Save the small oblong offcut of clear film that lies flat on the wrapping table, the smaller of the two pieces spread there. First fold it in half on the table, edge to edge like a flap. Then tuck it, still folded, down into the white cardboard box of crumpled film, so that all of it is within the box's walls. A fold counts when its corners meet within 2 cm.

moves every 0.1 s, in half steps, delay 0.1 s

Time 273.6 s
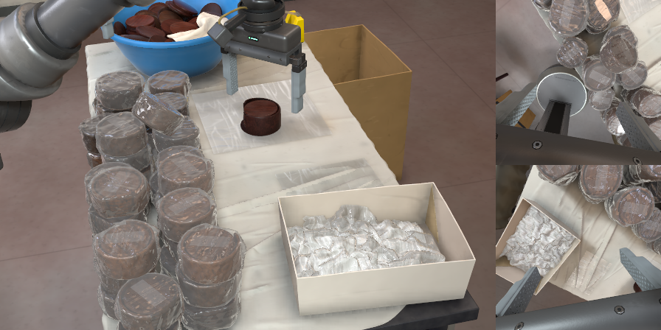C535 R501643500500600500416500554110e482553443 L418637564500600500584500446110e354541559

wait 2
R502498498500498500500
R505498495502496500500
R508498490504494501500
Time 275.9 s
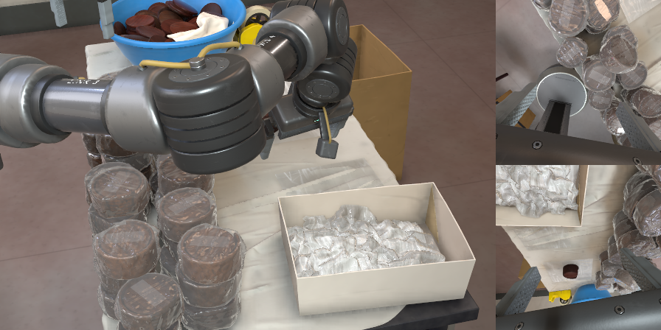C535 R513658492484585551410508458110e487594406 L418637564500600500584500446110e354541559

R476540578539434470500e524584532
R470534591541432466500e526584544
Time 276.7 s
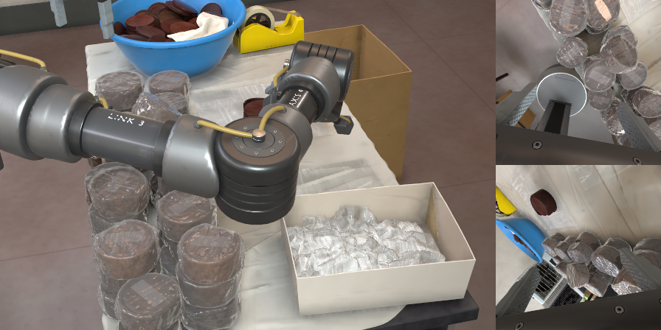C535 R500669530461564567495571429110e498624427 L418637564500600500584500446110e354541559

R426496595536424451500e520500606
R429502576527426450500e515482603
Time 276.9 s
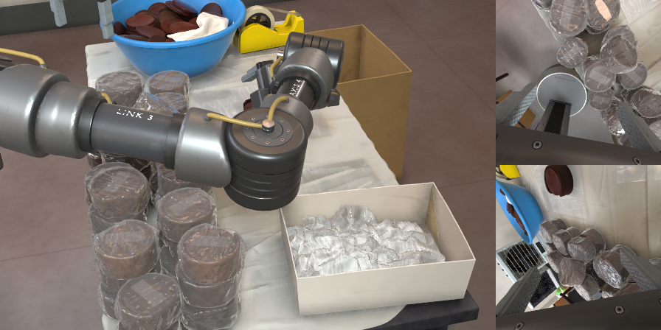C535 R494669541455562565525578443110e500626437 L418637564500600500584500446110e354541559

R441504556520432454500e509466592
R452504539516438454500e509456584
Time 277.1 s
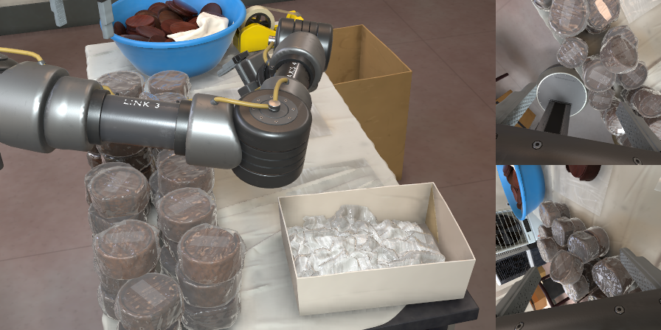C535 R486669549450564559551577461110e502624448 L418637564500600500584500446110e354541559

R467502530512442455500e502450577
R480500524508446456500e499438573
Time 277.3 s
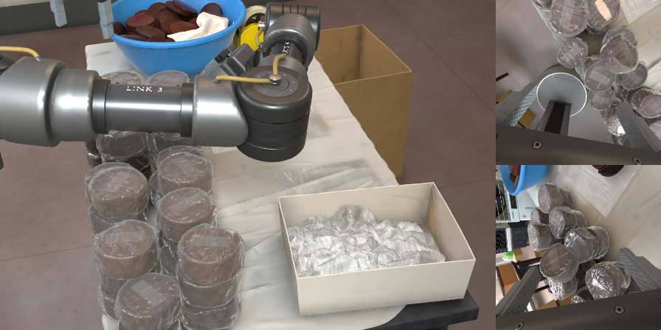C535 R482670553448567553565571474110e503620457 L418638564500600500584500446110e354541559

R497498515505450458500e496436566
R513496506501460461500e495434548
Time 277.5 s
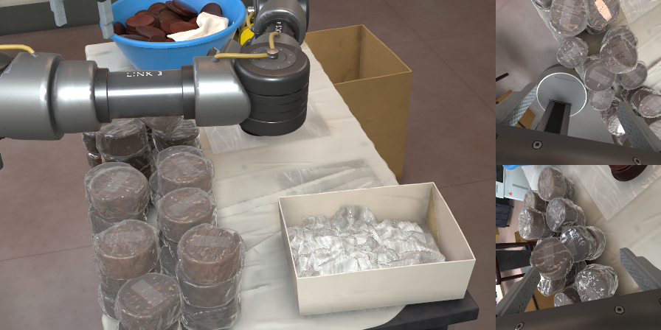C535 R479670556450575544582557495110e503614464 L418637564500600500584500446110e354541559

R530494499499468462500e492434536
R545490492495478464500e491434526
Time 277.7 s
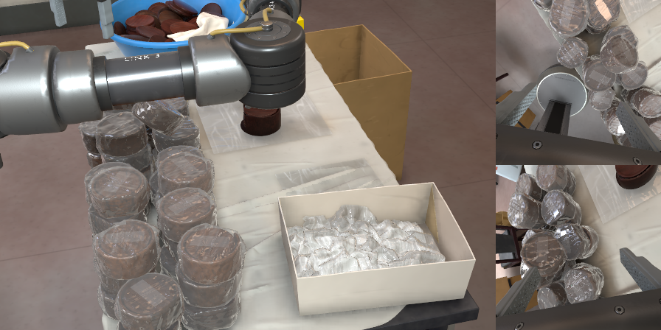C535 R479670557453580538587548506110e502608469 L418637564500600500584500446110e354541559

R554488486494486467500e489436518
R558488481492490469500e488440512
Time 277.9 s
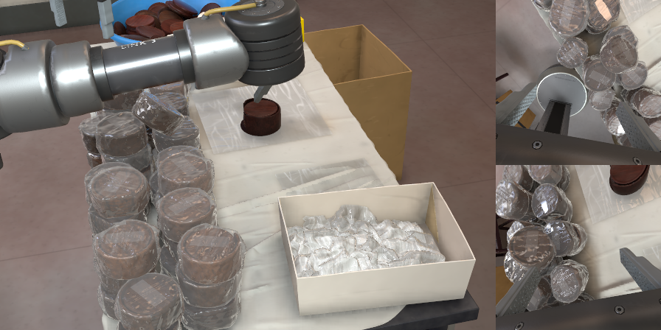C535 R483669557460586534592537515110e501601472 L418637564500600500584500446110e354541559

R557484479493492473500e487442508
R555480480493492475500e487448506
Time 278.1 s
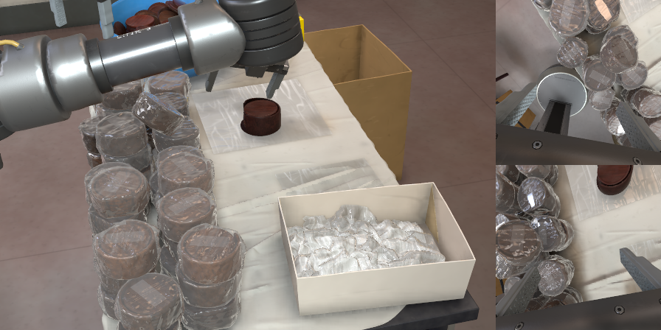C535 R490667555471591529595524519110e500595473 L418637564500600500584500446110e354541559

R553478478494494477500e489454504
R547480479494496479500e489460504
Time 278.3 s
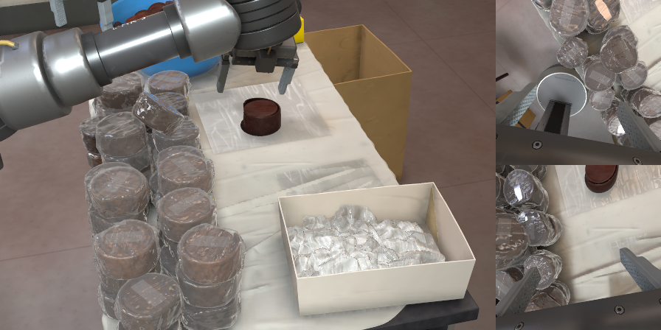C535 R495666553476593527596518521110e499590474 L418637564500600500584500446110e354541559

R543480482494496481500e490466502
R538482483495496485500e490470502
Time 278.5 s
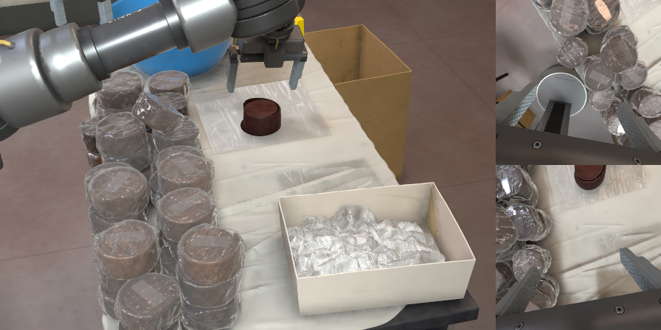C535 R501663550485596524597510523110e498586474 L418637564500600500584500446110e354541559

R532484486496498487500e492474499
R522488488496500491500e494480499
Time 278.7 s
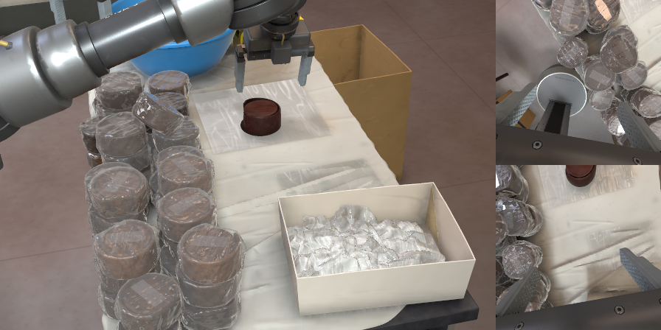C535 R505662549490597522597505524110e497583474 L418637564500600500584500446110e354541559

R515490491497500494500e496488499
R508494497499500496500e496490501
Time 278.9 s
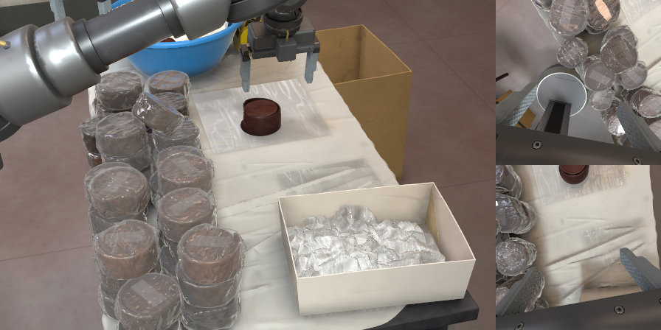C535 R507660547494598521597501524110e496580474 L418637564500600500584500446110e354541559

Re498496500
hold
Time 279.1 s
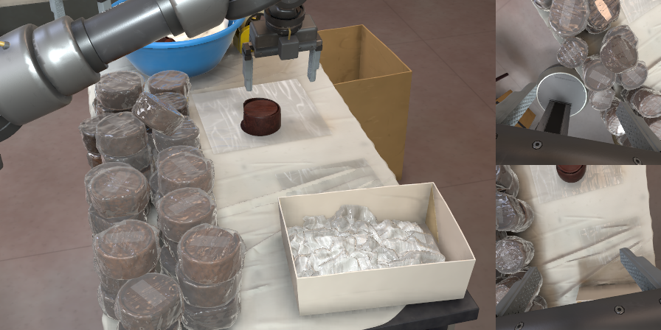C535 R509660547495598520597500524110e496579474 L418638564500600500584500446110e354541559

hold
R500516498498500500460e505516505
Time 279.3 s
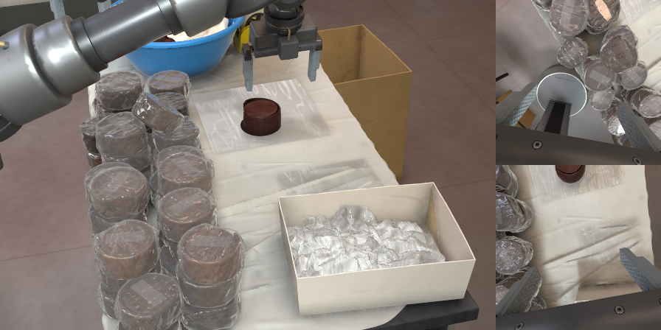C535 R508660547495598520597500524110e496579474 L418637564500600500584500446110e354541559

R501536496496498501460e509532506
R505566493494498499460e512544510
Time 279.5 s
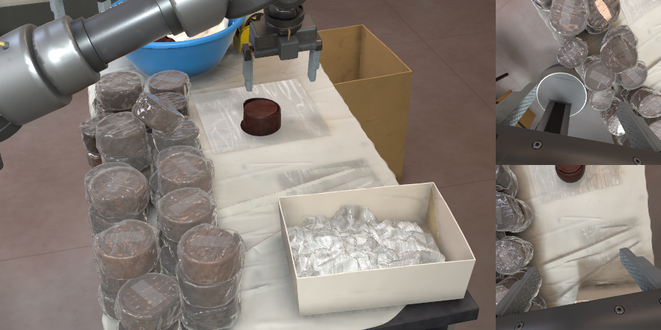C535 R508660547495598520597500524110e496580474 L418637564500600500584500446110e354541559

R509588492493500497460
R508602490491500498460
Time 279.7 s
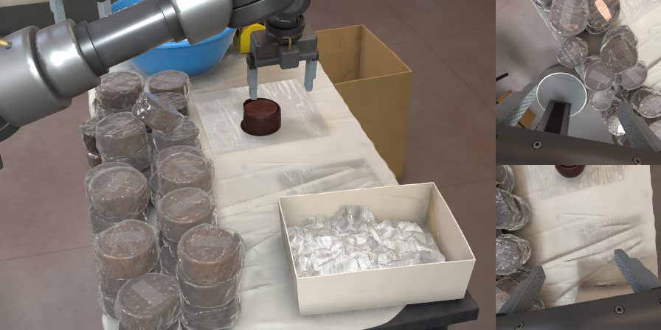C535 R509666546495598518597500525089e497584475 L418637564500600500584500446110e354541559

R506606489491500498460
R506604489491500498465
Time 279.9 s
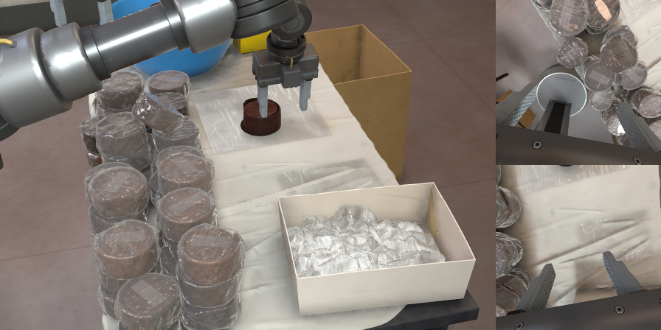C535 R510677545496599515597500525060e498590477 L418637564500600500584500446110e354541559

R506604491491500496500e504566524
R506604491491500498500
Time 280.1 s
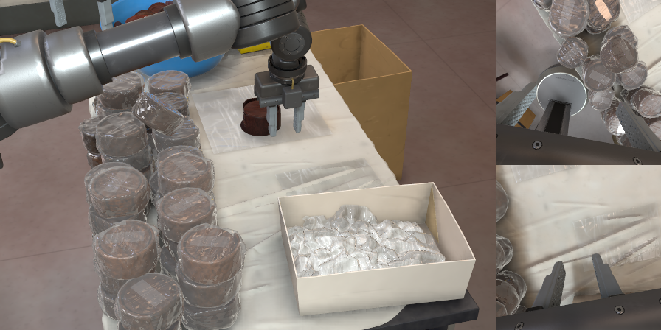C535 R510685544496599513597500525038e499595480 L418637564500600500584500446110e354541559

R506598491491500498500
R505578493493500497500
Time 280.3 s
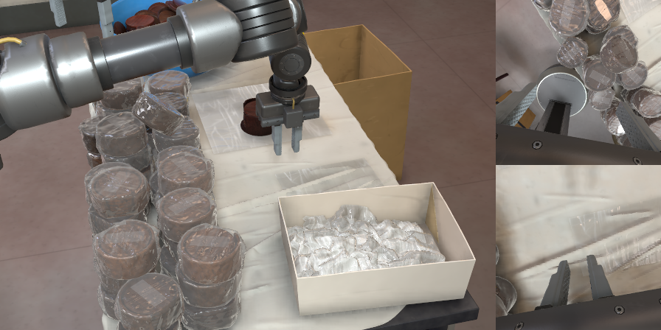C535 R511698543498600509597500525025e499602483 L418637564500600500584500446110e354541559

R503554495
R502524498
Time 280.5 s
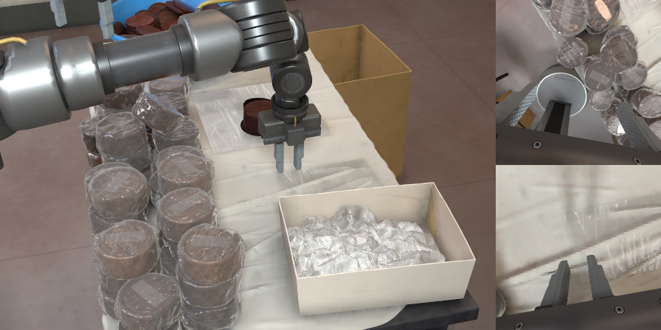C535 R512707542498600506597500525025e498607486 L418637564500600500584500446110e354541559

R500508498
R500500500500500500500
